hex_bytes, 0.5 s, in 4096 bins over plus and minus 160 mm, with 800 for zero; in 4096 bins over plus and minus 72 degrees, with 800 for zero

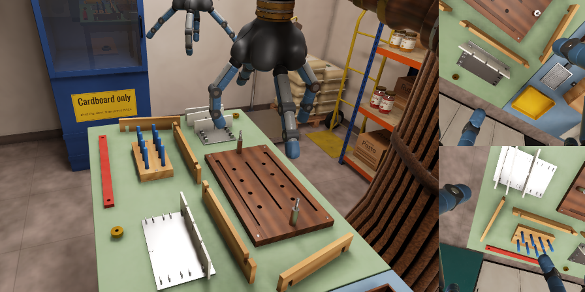R -75 295 1106, 0 100 0, -7 0 -100, 144, tips 0 -86 179, 146 0 157, 0 78 179, -146 0 157. L 93 280 551, 0 100 0, 98 0 21, 144, tips 0 86 179, 146 0 157, 0 -78 179, -146 0 157. Base. Camera 1475, 3 53 84, 100 -5 0

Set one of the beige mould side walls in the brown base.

8117FB7F580080080071280089D8008008008008007208008008008008008008008008008007138007628008008008008008E7800800800800800800800
